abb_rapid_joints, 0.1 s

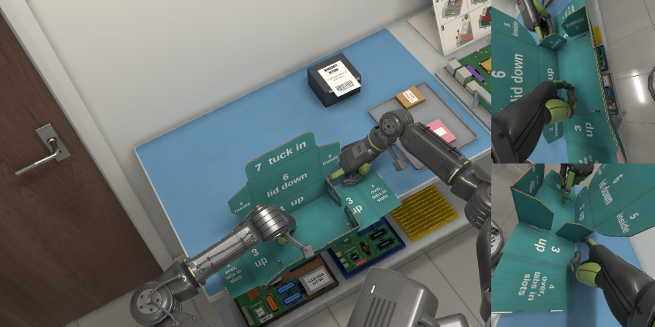R joints 80 23 -75 52 108 -75 -63, 597 -107 852, -1 -2 -100, 6 100 -2, 0, tips 32 82 89, 27 143 97, 5 40 64, -10 37 59, -22 38 55. L joints 87 44 -83 115 71 -83 21, 449 150 891, -5 37 -93, -68 66 30, 0, tips 33 -78 95, 29 -109 121, 6 -40 64, -10 -37 59, -22 -37 55. Torso joints 334. Base. Camera -195 181 2231, 56 -1 -83, -20 -97 -13
T_ROB_R: MoveAbsJ [79.7,23.0,-75.3,51.8,107.7,-75.0,-62.8], vmax, fine, tool0;
T_ROB_R: g_MoveTo 0.0;
T_ROB_R: Set_thumb [31.8,81.7,89.4];
T_ROB_R: Set_index [26.8,142.9,96.9];
T_ROB_R: Set_middle [5.2,40.5,64.1];
T_ROB_R: Set_ring [-9.8,37.5,58.6];
T_ROB_R: Set_little [-22.2,37.7,54.7];
T_ROB_L: MoveAbsJ [86.7,44.1,-82.8,115.3,70.8,-82.7,20.9], vmax, fine, tool0;
T_ROB_L: g_MoveTo 0.0;
T_ROB_L: Set_thumb [32.8,-77.9,94.7];
T_ROB_L: Set_index [29.0,-109.4,121.3];
T_ROB_L: Set_middle [5.7,-40.3,63.9];
T_ROB_L: Set_ring [-9.7,-37.3,59.1];
T_ROB_L: Set_little [-22.0,-37.1,54.7];
Set_torso [333.8];
Set_base [0.0,0.0,0.0];

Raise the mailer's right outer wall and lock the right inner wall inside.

T_ROB_R: MoveAbsJ [79.7,23.2,-75.3,52.2,107.6,-74.9,-62.7], vmax, fine, tool0;
T_ROB_R: Set_thumb [31.7,81.8,89.2];
T_ROB_R: Set_index [26.9,143.3,96.2];
T_ROB_R: Set_middle [5.2,39.7,64.3];
T_ROB_R: Set_ring [-9.9,37.5,58.6];
T_ROB_R: Set_little [-22.1,37.6,54.8];
T_ROB_L: MoveAbsJ [86.7,44.2,-82.8,115.6,70.8,-82.7,21.1], vmax, fine, tool0;
T_ROB_L: Set_thumb [33.6,-78.1,94.1];
T_ROB_L: Set_index [28.9,-108.9,121.5];
T_ROB_L: Set_middle [5.7,-40.3,63.8];
T_ROB_L: Set_ring [-9.6,-37.4,59.3];
T_ROB_L: Set_little [-21.7,-37.1,55.1];
Set_base [-0.1,0.0,0.0];
